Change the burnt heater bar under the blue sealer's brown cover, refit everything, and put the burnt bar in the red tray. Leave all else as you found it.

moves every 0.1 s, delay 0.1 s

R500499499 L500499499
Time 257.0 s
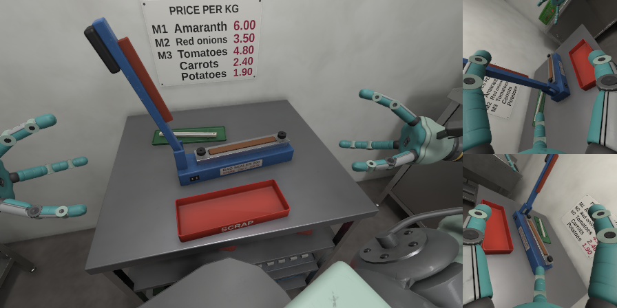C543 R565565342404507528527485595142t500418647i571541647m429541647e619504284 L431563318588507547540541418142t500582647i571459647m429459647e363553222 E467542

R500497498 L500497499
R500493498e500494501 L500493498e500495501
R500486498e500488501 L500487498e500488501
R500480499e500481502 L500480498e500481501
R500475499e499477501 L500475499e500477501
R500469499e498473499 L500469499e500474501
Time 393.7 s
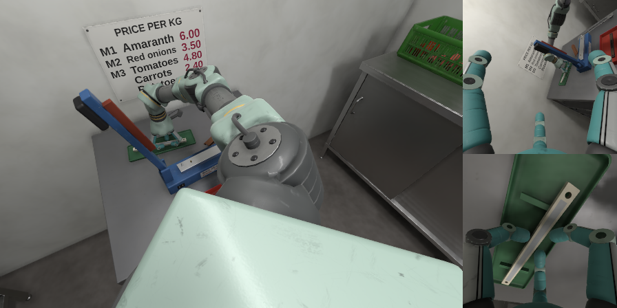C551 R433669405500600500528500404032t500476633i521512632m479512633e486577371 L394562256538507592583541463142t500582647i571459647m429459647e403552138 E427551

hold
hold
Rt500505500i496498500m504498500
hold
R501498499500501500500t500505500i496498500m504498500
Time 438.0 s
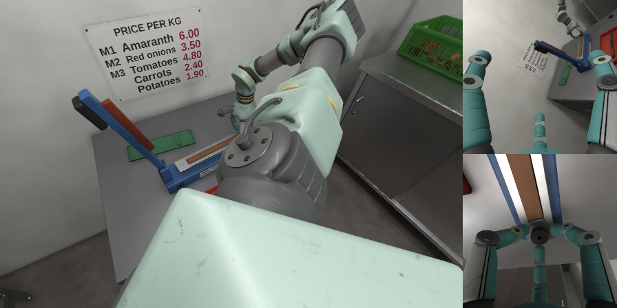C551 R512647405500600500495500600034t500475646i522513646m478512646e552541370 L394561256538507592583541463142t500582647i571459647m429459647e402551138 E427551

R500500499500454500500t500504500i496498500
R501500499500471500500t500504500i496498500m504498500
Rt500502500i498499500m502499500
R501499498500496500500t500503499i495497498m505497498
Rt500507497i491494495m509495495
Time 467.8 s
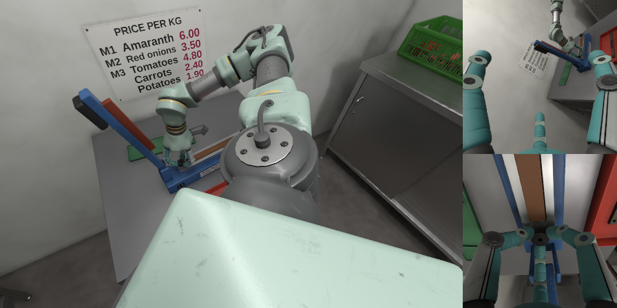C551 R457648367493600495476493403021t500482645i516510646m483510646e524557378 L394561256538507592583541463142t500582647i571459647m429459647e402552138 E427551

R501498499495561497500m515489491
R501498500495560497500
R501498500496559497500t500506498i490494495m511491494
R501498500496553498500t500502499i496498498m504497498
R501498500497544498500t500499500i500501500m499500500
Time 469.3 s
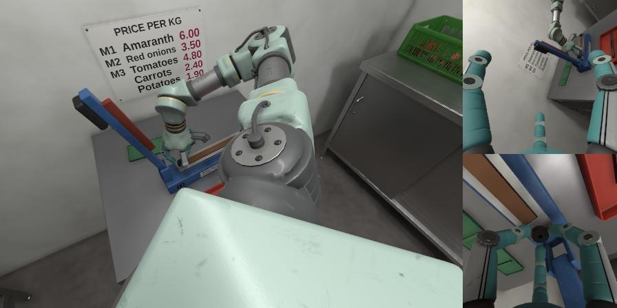C551 R457646367493600495455492411034t500476646i522512646m478513646e525557378 L394561256538507592583541463142t500582647i571459647m429459647e402552138 E427551

R501499499505440503500
R500498499504440503500
R501498499504439503500
R501498499504439503500
R501499499505440504500
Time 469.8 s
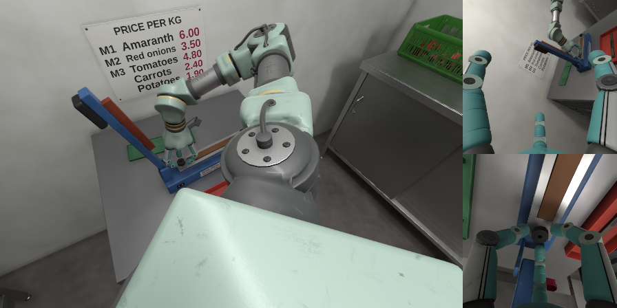C551 R457646367493600495547498411036t500474647i522513646m478513646e524556378 L394561256538507592583541463142t500582647i571459647m429459647e402551138 E427551

R501498499505440504500
R501498499505440503500
R500498499505439503500e495497501 Le498501502
R500500499505440503500
R500501499505441503500t500504500i497498500m503498500
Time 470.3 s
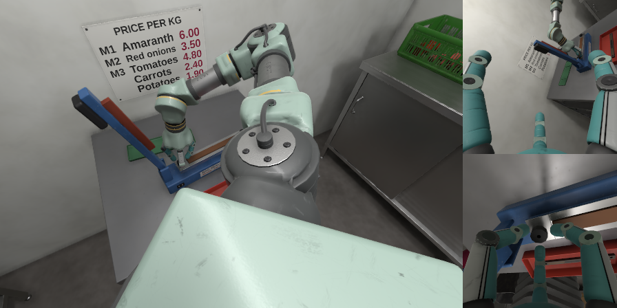C551 R457646367493600495599506486036t500474647i522513646m478513646e524556378 L394561256538507592583541463142t500582647i571459647m429459647e402552138 E427551

R501503498504447503500t500505500m504498500
R501503498503456502500t500505500i497498500m504498500
R501502499502473502500t500505500i497498500m504498500
R501500499501487501500t500500499i497498500m503498500
Rt500499499i497498500m499500500
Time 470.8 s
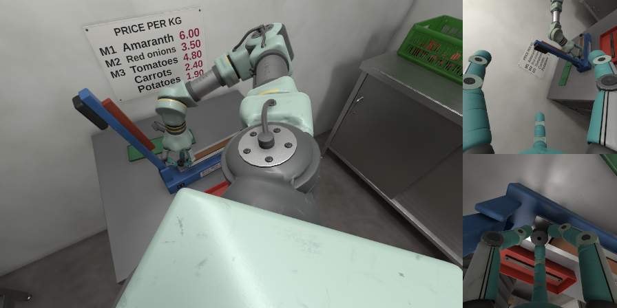C551 R457648367493600495585509552026t500479647i519511646m482511647e523556378 L394561256538507592583541463142t500582647i571459647m429459647e402552138 E427551

Rt500504499i498499499m504498499
Rt500510497i493496496m509495495
R501499499500503500500t500508498i495497497m508496497
R501498500499514499500t500508497i493496497m508496496
R502498500498528498500t500509496i492496496m509495495
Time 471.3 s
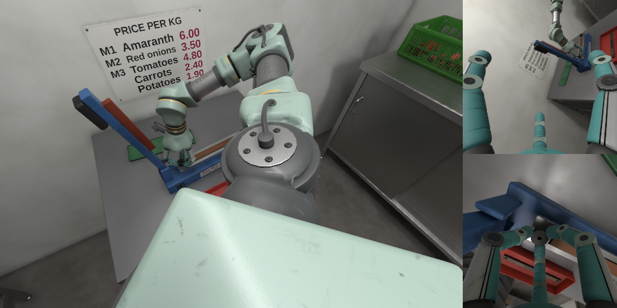C551 R457648367493600495585509551023t500480646i517509645m484510646e524556379 L394561256538507592583541463142t500582647i571459647m429459647e402552138 E427551

R502498500497544498500t500510496i490495496m511493495
R502498500496554497500t500512495i489494495m512492494
R502498500496559497500t500513495i488493494m514492493
R502498499496561497500t500514494i487493493m515492492
R502499499496561497500t500513494
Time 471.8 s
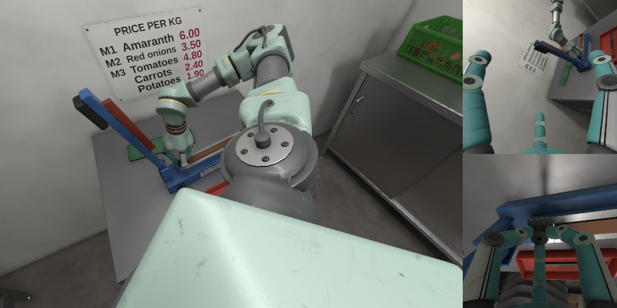C551 R457648367493600495598506481022t500481646i516509645m483509646e524557378 L394561256538507592583541463142t500582647i571459647m429459647e402552138 E427551

R502499499495561497500
R502498499495561497500
R502498499495561496500e496499501 Le498501502
R502498499495561496500
R502498498495561497500
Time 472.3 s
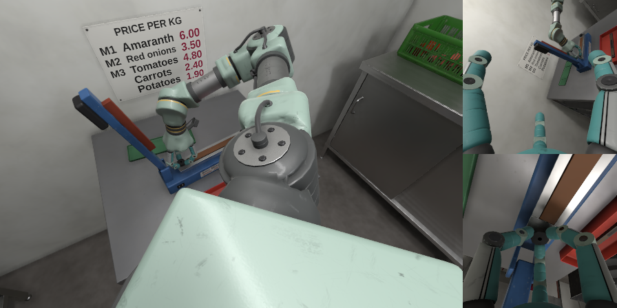C551 R457648367493600495542499409021t500482646i515510645m483510646e524557378 L394561256538507592583541463142t500582647i571459647m429459647e402552138 E427551

R502499498495561497500i488491493m516491491
R502498498495561497500
R501498498495561497500
R501498498495561497500
R501498498495560497500
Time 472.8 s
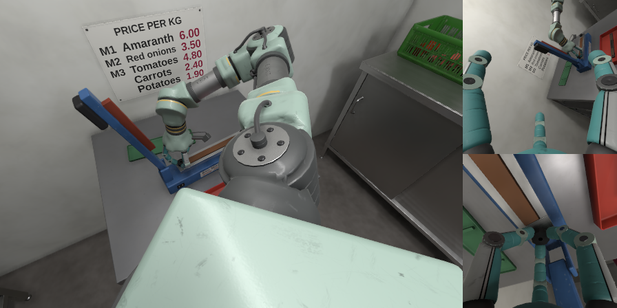C551 R457648367493600496449493414021t500482645i516510646m484510646e524557378 L394561256538507592583541463142t500582647i571459647m429459647e402552138 E427551

R501498498495559497500t500508497i490493495m513493494
R500498498495553498500t500503499i496498498m504497498
R500498498496544498500t500499500i500500499m499500500
R500498498498528499500t500498500i501501500m498501500
R500498498499511500500t500497500i502501500m497501500
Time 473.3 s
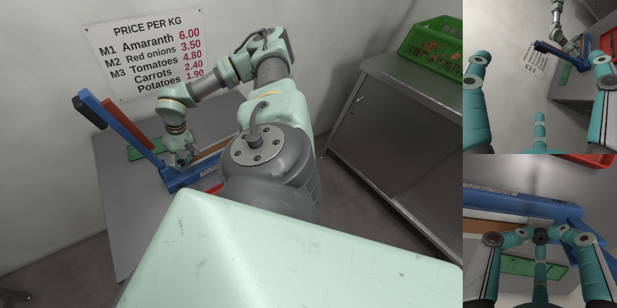C551 R457648367493600495402492483025t500481646i518511646m482512647e524558378 L394561256538507592583541463142t500582647i571459647m429459647e402552138 E427551

R501497499501489501500t500496500i503502500m497501500
R501495499502472502500m497501500e498496501
R501494500504456503500
R501494500504447503500t500498501i502500500m498501500
R502497499505442503500t500498501
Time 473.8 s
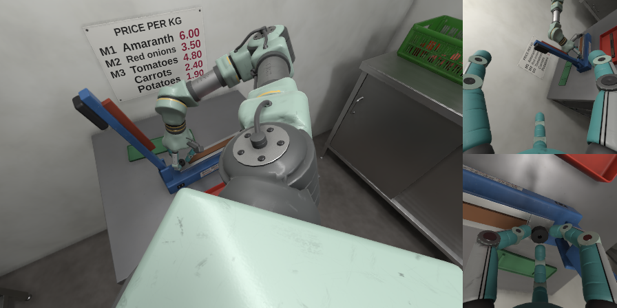C551 R457647367492600495414491449032t500477646i520513646m479513647e524557378 L394561256538507592583541463142t500582647i571459647m429459647e402552138 E427551

R501498499505440503500t500498501
R501499499505440503500m499500500
R500498499505440503500t500499500i501500501
R501498499505440503500
R501498499505440503500i501500500
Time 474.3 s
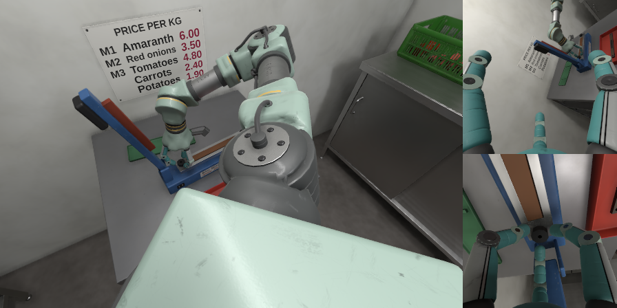C551 R457646367493600495500495400035t500474647i522513647m478513647e525557378 L394561256538507592583541463142t500582647i571459647m429459647e402552138 E427551

R501499499505440503500
R501499499505440503500
R500499499504439503500
R500498499504439503500
R500498499505440503500
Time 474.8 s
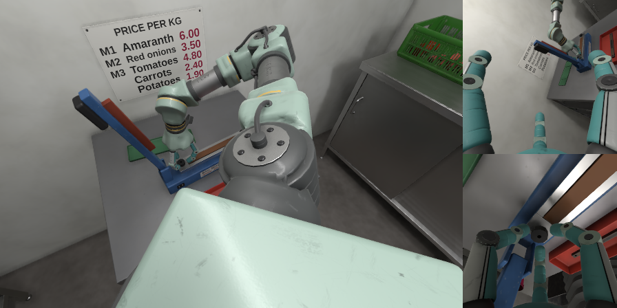C551 R457646367493600495575502434036t500474647i522513646m477513647e525557378 L394561256538507592583541463142t500582647i571459647m429459647e402552138 E427551

R501498499505440503500
R501500499505440503500
R501501499504441503500t500504500i497498500m504497500e496498502
R501502499504447503500t500505500i496498500m505497500
R500502499503456503500t500505500
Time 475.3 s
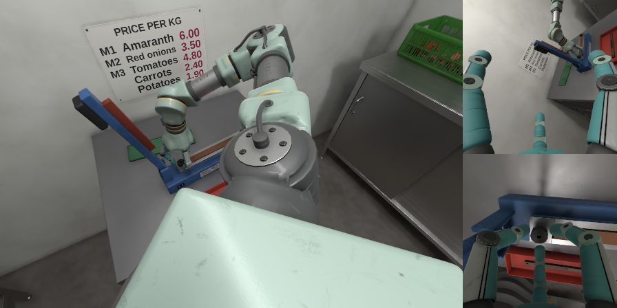C551 R457647367493600495597508522032t500476647i521512646m479512647e524557378 L394561256538507592583541463142t500582647i571459647m429459647e402552138 E427551

R501501498502473502500t500505500i496498500m505498500
R501500498501487501500i496498500m503498500
Rt500504498i495497498m506497497
Rt500507496i492495495m510494494
Rt500508496i491494495m511494494
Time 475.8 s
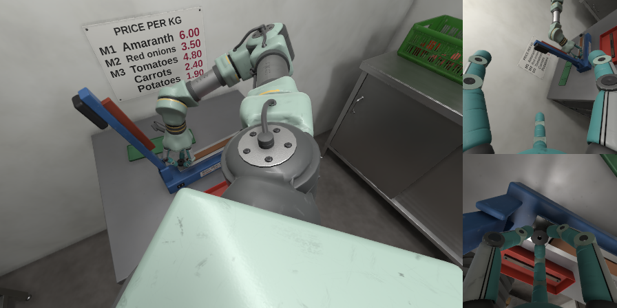C551 R457647367493600495585509552023t500480646i517510646m484509646e524556378 L394561256538507592583541463142t500582647i571459647m429459647e402552138 E427551

R501499499500503500500t500509496i490494495m511494494
R501498499499514499500i490494495m511493494
R501498499498528498500t500510496i489494495
R501498499497543498500m511492494
R501498500496553497500
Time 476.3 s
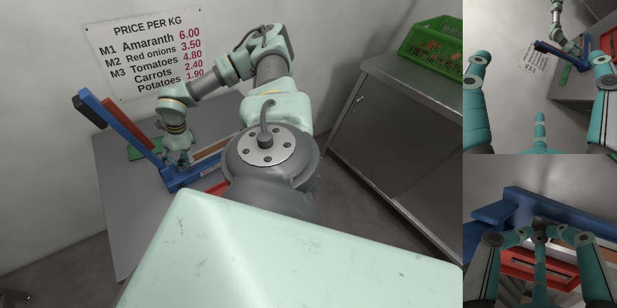C551 R457647367493600495596508525022t500481646i517509645m485510646e524556378 L394561256538507592583541463142t500582647i571459647m429459647e402552138 E427551

R501498500496559497500t500510495i488494494
R501498499496560497500m512491493e497499501
R501498499496560497500t500512495i488493494m514490492
R501498499495560497500
R501498499495561497500
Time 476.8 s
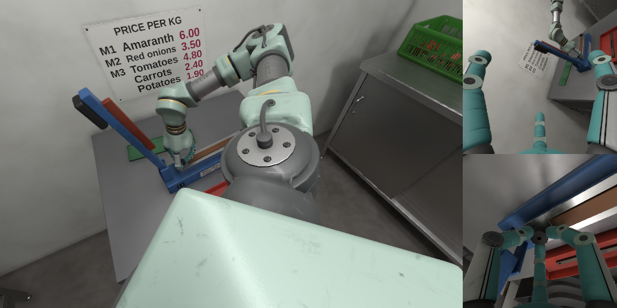C551 R457648367493600495583503445021t500481646i516509645m484510646e524556378 L394561256538507592583541463142t500582647i571459647m429459647e402552138 E427551

R501498499495561497500t500511495i488492493
R501498499495561497500
R501498499495560497500
R501498499495560497500
R501498499496560497500
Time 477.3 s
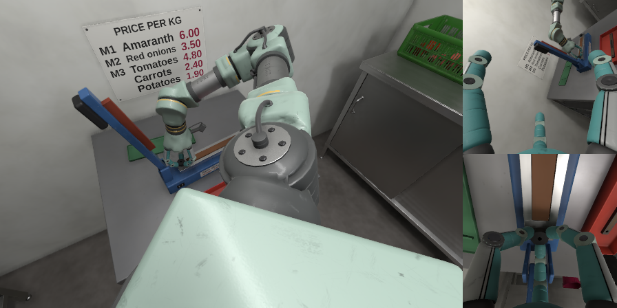C551 R457648367493600495494494400021t500482645i516510645m484510646e524557378 L394561256538507592583541463142t500582647i571459647m429459647e402552138 E427551

R501498499495560497500m514488491
R501498499495560497500e496498502
R501498499495561497500
R501498499495560497500t500507497i490493495m511491493
R501498499496553497500t500502499i496497498m504497498
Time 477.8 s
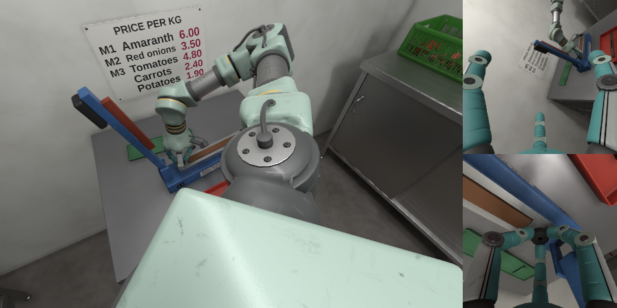C551 R457647367493600495421491440021t500482645i516510646m484510646e524556378 L394560256538507592583541463142t500582647i571459647m429459647e402551138 E427551

R501498499496544498500t500499500i500500499m499500500
R501498499498527499500t500498500i501501499m498501500
R501498499499510500500t500497500i502501499m497501500
R501496499501489501500t500496500i502501500m497501500
R501495499502473502500t500497500i502501500m497501500
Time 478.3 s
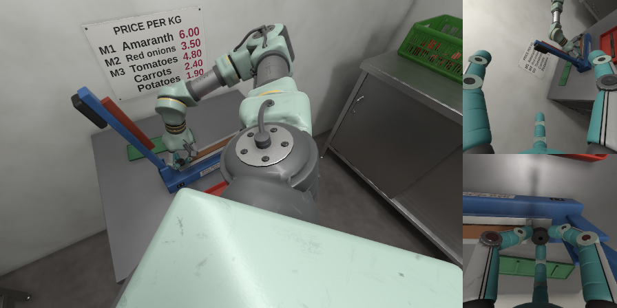C551 R457647367493600495402492480028t500479645i519512645m481512647e524557378 L394560256538507592583541463142t500582647i571459647m429459647e402551138 E427551

R501494499503457502500t500499500
R501495499504447503500t500499501m497501500
R501497499505442503500t500498501i502501501m498500500
R501498499505440503500t500497501
R501499499505440503500
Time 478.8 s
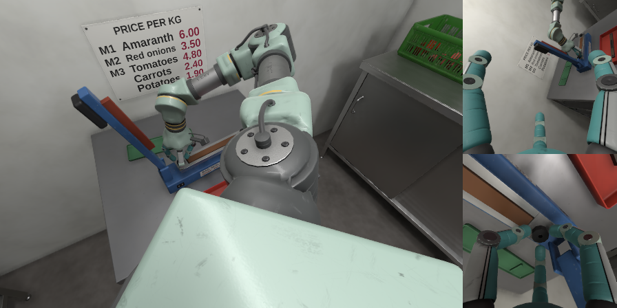C551 R457645367493600495438491422033t500476646i521513646m478513647e525556378 L394560256538507592583541463142t500582647i571459647m429459647e402551138 E427551

R500498499505440503500
R500498499505440503500
R501498499505440503500
R501499498504439503500
R501499499504440503500e496496502
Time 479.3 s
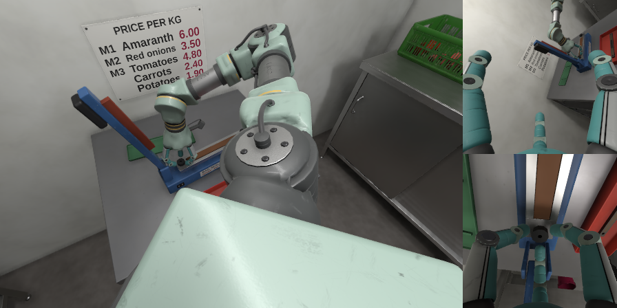C551 R457645367493600495527497404035t500474646i522513646m478513647e525556378 L394560256538507592583541463142t500582647i571459647m429459647e402551138 E427551

R500498499505440503500
R500498499505440504500
R501499499505439503500
R501499499505440503500
R501499499505440503500
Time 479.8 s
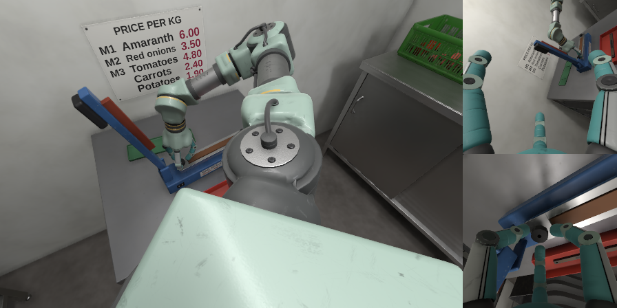C551 R457646367493600495597506476035t500474646i522513646m478513647e524555378 L394560256538507592583541463142t500582647i571459647m429459647e402551138 E427551

R501501499504441503500t500503500i497498500m504498500
R501502499504447503500t500504500i496497500m504497500
R501503499503456503500t500504500m504497500
R501501499502473502500t500504500i496497500m504497500
Rt500502500i499499500m501499500
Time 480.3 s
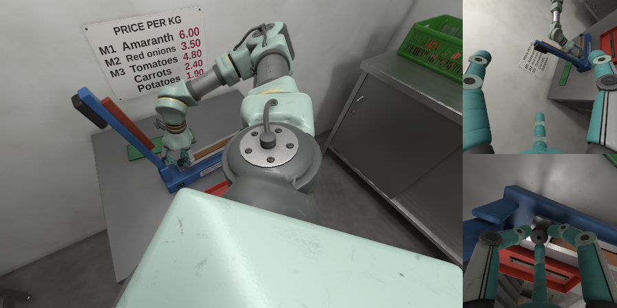C551 R457647367492600495588509546027t500478646i518511647m482510647e524556378 L394560256538507592583541463142t500582647i571459647m429459647e402551138 E427551

R501499499501497500500t500503499i496498498m505498498
Rt500507497i490495495m510494495
Rt500512494i485491491m516491491
R501498499500502500500i486492492
R501498499499514499500i487493493
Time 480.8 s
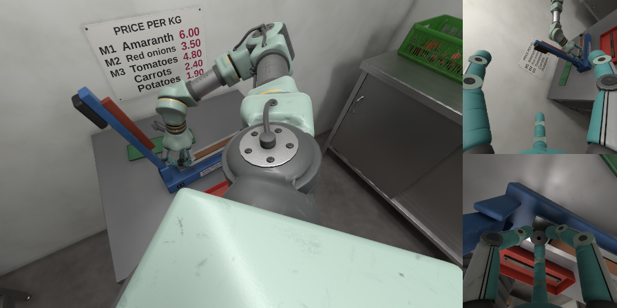C551 R457647367493600495586509551021t500480646i516508645m484509646e524556378 L394560256538507592583541463142t500582647i571459647m429459647e402551138 E427551

R501498499498528499500
R502498499496543498500m514491492
R502498499496553497500
R502498499495558497500
R501498499496560497500
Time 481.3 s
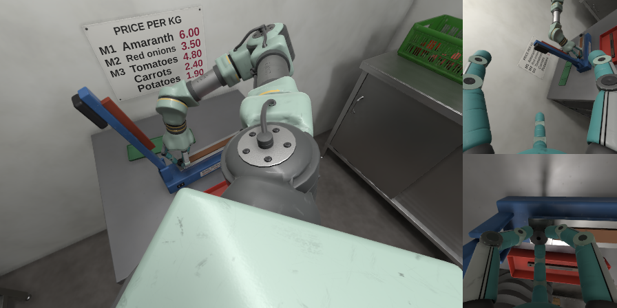C551 R457647367493600495600507498021t500480646i516508645m484509646e524556378 L394560256538507592583541463142t500582647i571459647m429459647e402551138 E427551

R501498499496560497500e497499501
R501498499496560497500
R501498499495560497500
R501498499495561497500
R501498499495561497500t500510496i487495494m514489491
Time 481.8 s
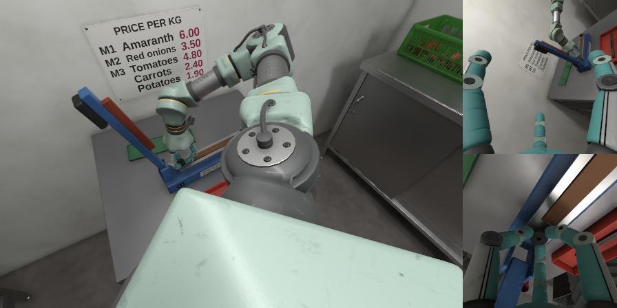C551 R457647367493600495557500418021t500481645i515508645m484510646e524556378 L394561256538507592583541463142t500582647i571459647m429459647e402551138 E427551

R501498499495560497500
R501498499495560497500
R501498499495560497500
R501498499495560497500
R500498499495560497500
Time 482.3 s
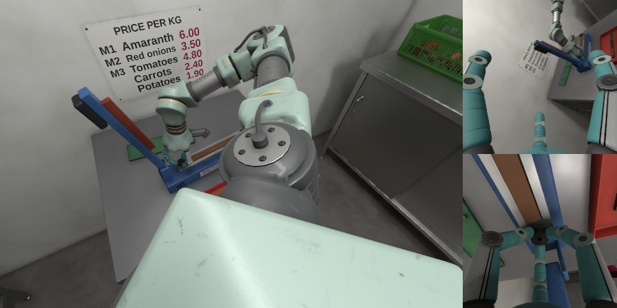C551 R457647367493600495466493406021t500482645i515510645m483510646e524557378 L394561256538507592583541463142t500582647i571459647m429459647e402551138 E427551

R500498499495560497500t500508497i487492493m516489490e496500501
R500498499496559497500t500506498i490494495m512491493
R500498499496553498500t500502499i496498498m504497498
R501498499497544498500t500499500i500501500m499500500
R501498500498528499500t500498500i501502500m497501500
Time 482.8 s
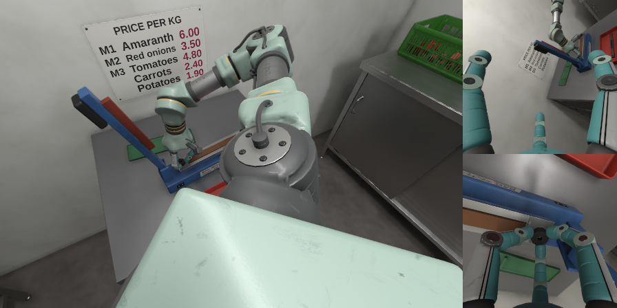C551 R457647367493600495406492468023t500481645i517510646m484511646e524557378 L394560256538507592583541463142t500582647i571459647m429459647e402551138 E427551

R501498499499511500500t500497500i502502499m496501500
R501496499500490501500t500497500i501502499
R501494499502472502500t500499500
R501494499503456502500i502501500m497501500
R501495499504447503500t500498501i503501501
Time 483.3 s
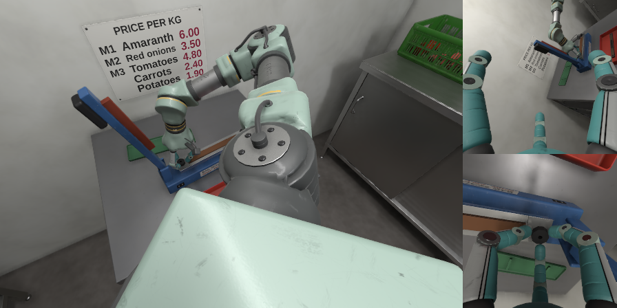C551 R457646367492600495407491464029t500478645i519512646m480512647e525557378 L394560256538507592583541463142t500582647i571459647m429459647e402551138 E427551

R501497499505442503500t500497501
R501498499505441503500t500497501
R501499499505440503500t500498501i501500500
R501499499505440503500i501500500e494497502
R501499499505440503500
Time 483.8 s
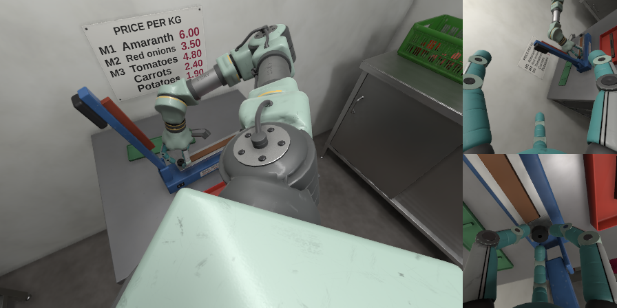C551 R457646367493600495471493404035t500475646i522513646m478513647e525557378 L394560256538507592583541463142t500582647i571459647m429459647e402551138 E427551

R500498499505440503500
R501498499504440503500
R501498499504440503500
R501498499505440503500
R501498499505440504500
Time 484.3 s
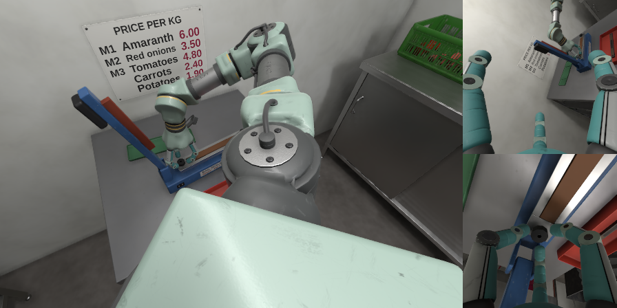C551 R457646367493600495561500421035t500474647i522513646m478513647e524556378 L394560256538507592583541463142t500582647i571459647m429459647e402551138 E427551

R500498499505440503500
R501499499505440503500
R500500499505440503500
R501502498504441503500t500504500i497498500m504498500
R501502499504447503500t500505500i496498500
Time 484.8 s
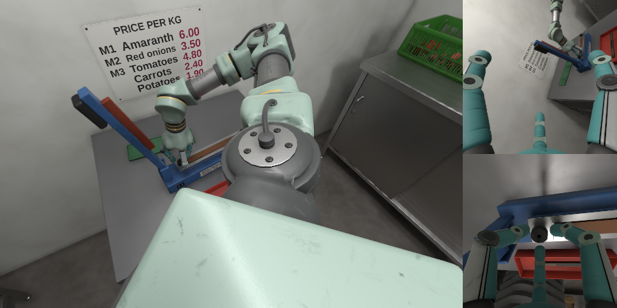C551 R457646367493600495600507503035t500475647i522513646m478513647e524556378 L394560256538507592583541463142t500582647i571459647m429459647e402551138 E427551

R501502499503456502500t500505500i496498500m504498500
R501501499502473502500t500505500i496498500m504497500
Rt500502499i499499499m502499499
Rt500505498i494496497m506496497
Rt500509495i490494494m511494494
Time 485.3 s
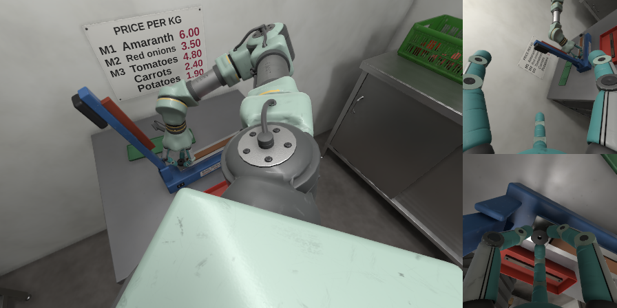C551 R457647367492600495586509550024t500480646i517510646m483510646e524556378 L394560256538507592583541463142t500582647i571459647m429459647e402551138 E427551

Rt500509496i491495495m510495495
R501498499500502500500t500510496i489494495m511494495
R501498499499513499500t500515492i483490490m518490490
R501498499498527498500t500521489i477487485m524487485
R501498499497543498500t500516492i482490490m517490490
R502498500497553497500t500517492i479489488m519489488e497499501
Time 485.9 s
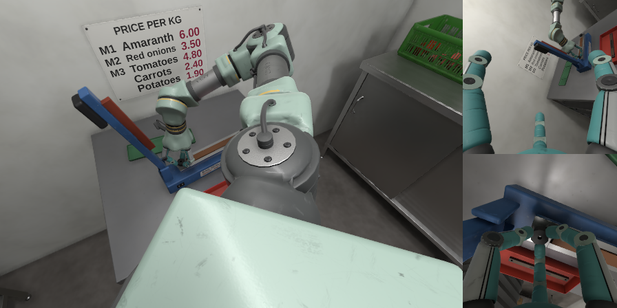C551 R457647367493600494595509531021t500481646i516509645m485509645e524556378 L394560256538507592583541463142t500582647i571459647m429459647e402551138 E427551

R502498500496558497500t500520489i477487485m522487485
R502498500496560497500t500522488i474486483m525486483
R502498500495560497500
R502498500495560497500m524486483
R502498500495560497500
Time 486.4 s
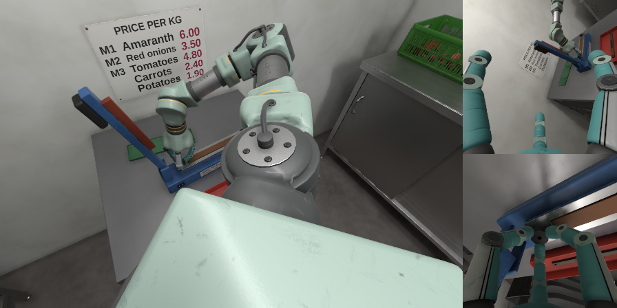C551 R457647367492600495588504453020t500481645i516508645m485509645e524556379 L394560256538507592583541463142t500582647i571459647m429459647e403551138 E427551

R502498499495561497500
R502498499495561497500
R502498499495561497500m524483482
R502498499495560497500i472490483m522480482e496499501
R501498499495560497500t500520489i472495484m520477482
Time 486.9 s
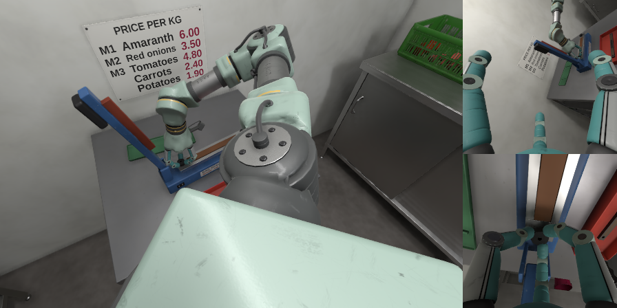C551 R457647367492600495504496400020t500483645i517503644m488515645e524557378 L394560256538507592583541463142t500582647i571459647m429459647e402551138 E427551

R501498499495560497500t500519490i472497485m518475483
R501498499495561497500t500518490i472499485m516474483
R501497499495561497500t500517491i472500485m515473484
R501497499495560497500
R501497499496553498500t501517491i471502486m513470484
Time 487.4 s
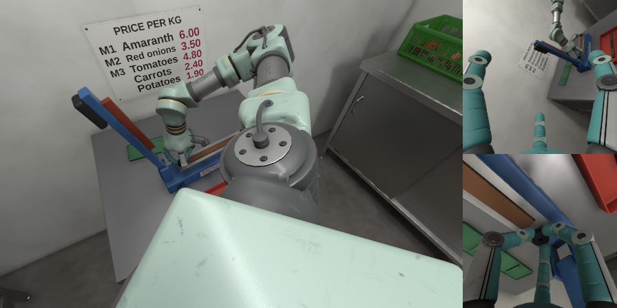C551 R457648367493600495428492431020t500483644i517502644m489516645e524557378 L394561256538507592583541463142t500582647i571459647m429459647e402551138 E427551

R500497499496544498500t501517491i471504486m512468484
R500497499498529499500t501517491i470506486m510467483
R501498499501497500500t501517491i471508487m509465484
Rt501517491i473511488
Rt501517491
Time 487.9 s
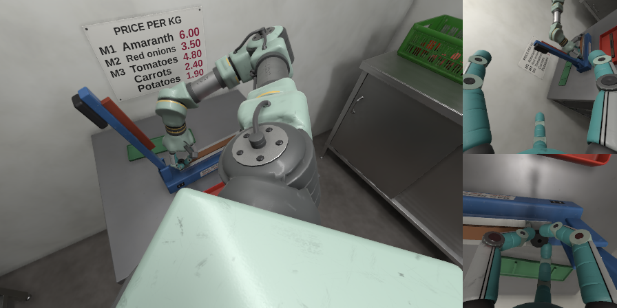C551 R457648367493600495403492478018t500484644i515499643m490518645e524558379 L394560256538507592583541463142t500582647i571459647m429459647e402552138 E427551

Rt501516491
Rt501516491i474510488m513466482
R501499500500500500500t501516492m513466483
Rt501516492
Rt501515492i475510489
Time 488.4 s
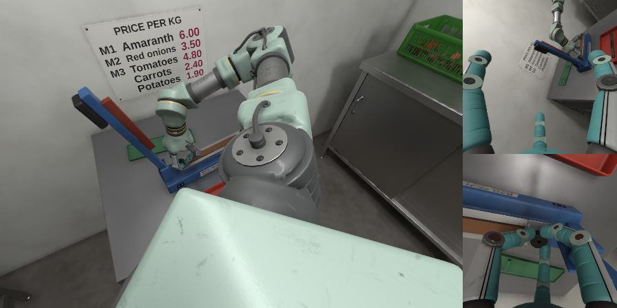C551 R457648366493600496405492468018t500484644i514501643m487517645e524558379 L394561256538507592583541463142t500582647i571459647m429459647e402552138 E427551

Rt501515492
R501499499500500500500t501515492
Rt501516492
Rt501516492
R501499500t501515492
Rt501515492
R501499499500500500500t501515492
Rt501515492
Rt501515492
